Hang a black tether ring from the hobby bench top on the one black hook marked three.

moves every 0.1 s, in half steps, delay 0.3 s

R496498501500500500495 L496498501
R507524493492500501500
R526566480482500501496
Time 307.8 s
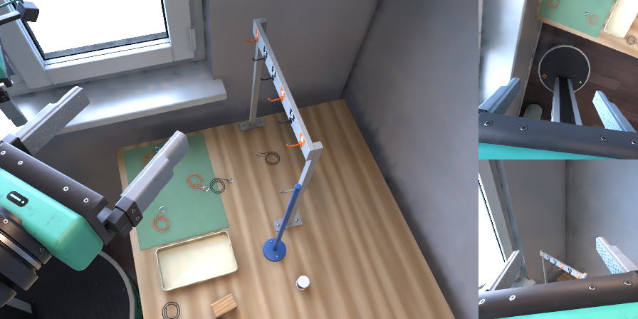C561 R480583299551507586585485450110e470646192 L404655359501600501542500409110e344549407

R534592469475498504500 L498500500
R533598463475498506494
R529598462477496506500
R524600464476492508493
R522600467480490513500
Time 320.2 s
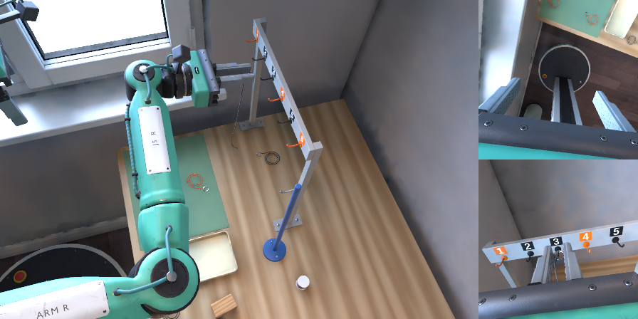C561 R514668386595514527527500404016e476669280 L404655359501600500542500409110e344549407

R510510502
R508508501
R508508501
R510506502
R508504499
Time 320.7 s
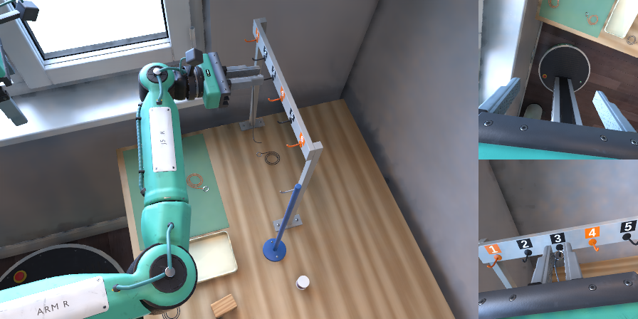C561 R519673389595514527527500404016e475670282 L404655359501600500542500409110e344549407

R504500499
hold
hold
hold
hold
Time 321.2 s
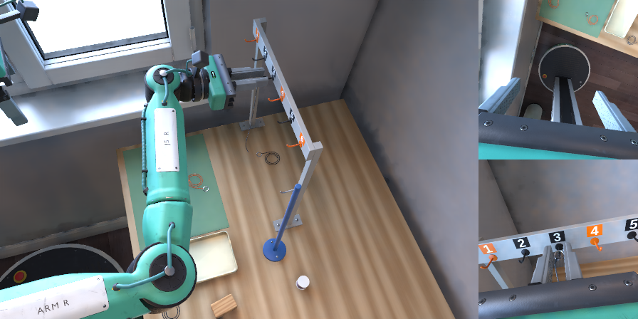C561 R521675389595514527527500404016e474671282 L404655359501600500542500409110e344549407

R498498498500500500518
hold
hold
hold
R481494493
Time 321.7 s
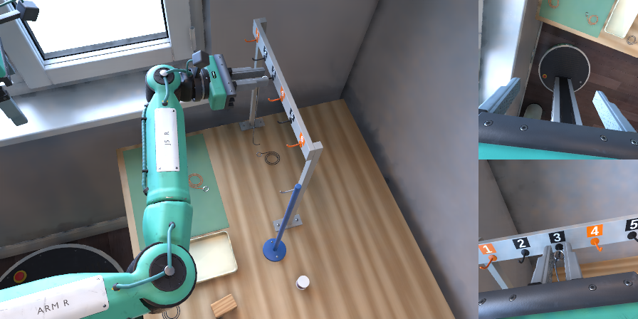C561 R521675389595514527527500404016e474671282 L404655359501600500542500409110e344549407

R450486483499500504500
R429480476498500510508
R425476473495500515500
R425476473494500521508
R425474475494500523500
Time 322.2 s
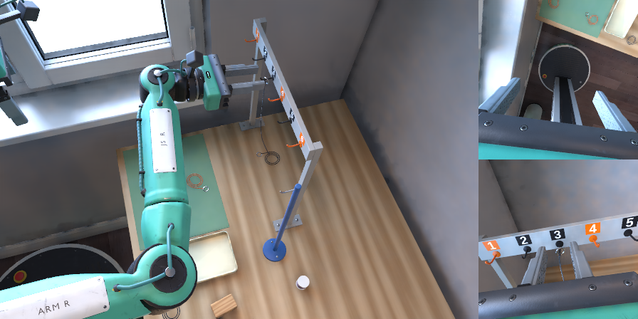C561 R517674388595515527528500404034e474671281 L404656359501600500542500409110e344549407

R443480480493500519500
R471490489
hold
hold
hold
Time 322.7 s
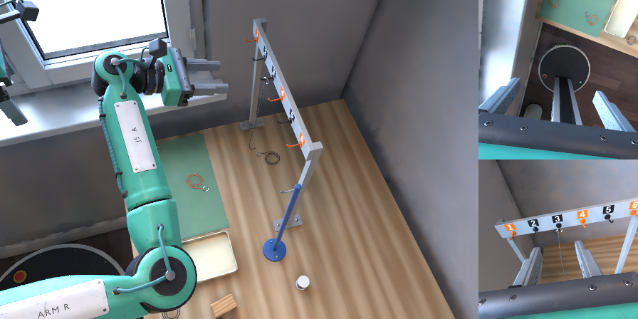C561 R498668383591533527529500404050e474671282 L404655359501600500542500409110e344549407

hold
hold
hold
hold
hold
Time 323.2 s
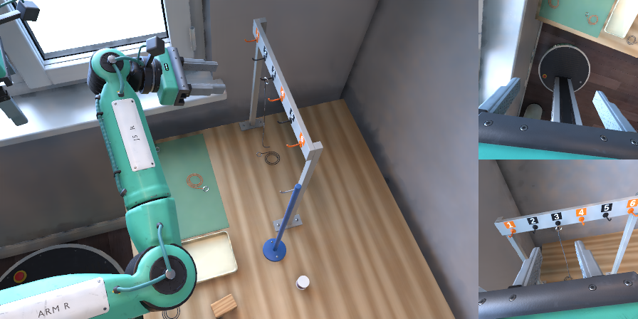C561 R497668382590534526528499404050e474671282 L404655359501600500542500409110e344549407

hold
hold
hold
hold
hold
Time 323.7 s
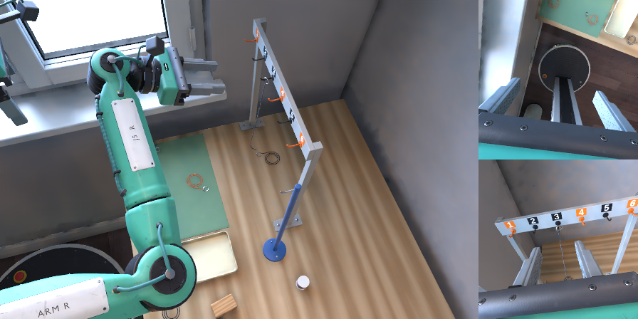C561 R497668382590534526528499404050e474671282 L404655359501600500542500409110e344549407

hold
hold
hold
hold
hold
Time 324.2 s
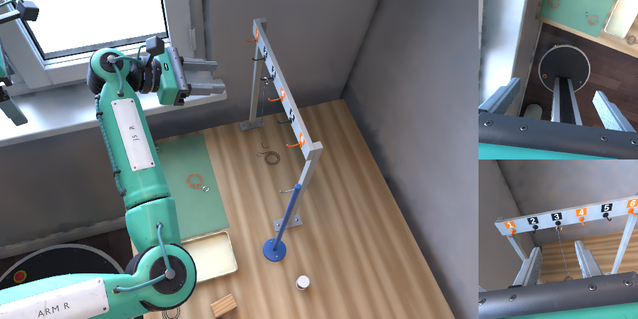C561 R497668382590534526528499404050e474671282 L404655359501600500542500409110e344549407

hold
hold
hold
hold
hold
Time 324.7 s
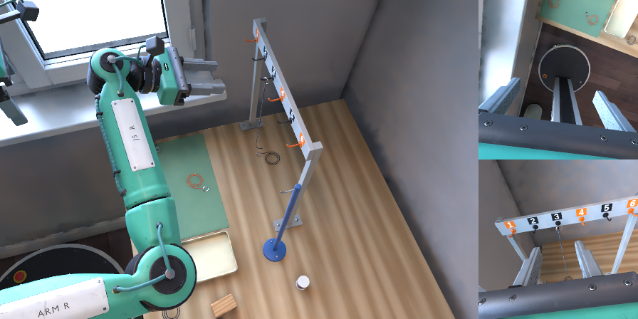C561 R497668382590534526528499404050e474671282 L404655359501600500542500409110e344549407

done
